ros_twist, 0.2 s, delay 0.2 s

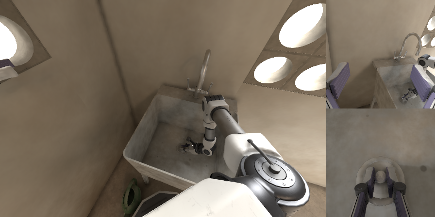R 404 -336 576, 58 41 -70, 59 -81 1, 20. L 586 201 1281, 38 -92 -7, -91 -38 15, 96. Camera 125 -34 1457, 59 -29 -75, -44 -90 0

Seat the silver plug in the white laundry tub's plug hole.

right_twist: {linear: {x: 0.000, y: 0.000, z: 0.000}, angular: {x: 0.00, y: 0.00, z: 0.00}}
right_gripper: {position: 0.043}
left_twist: {linear: {x: 0.000, y: 0.000, z: 0.000}, angular: {x: 0.00, y: 0.00, z: 0.00}}
left_gripper: {position: 0.096}
